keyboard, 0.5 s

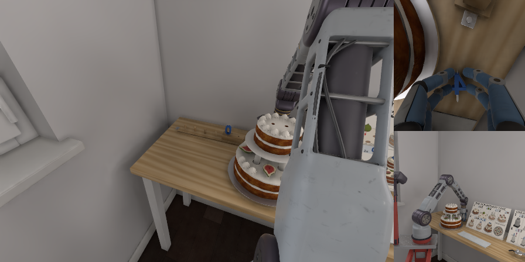R 342 482 605, 0 100 0, 4 0 100, 14, tips 18 -16 145, 18 14 145, -18 21 146, -18 -22 146. Base. Head -26 34. Camera 507, 0 57 82, 100 0 0

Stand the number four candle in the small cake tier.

> a1 r106 s1 i1 j1 x1
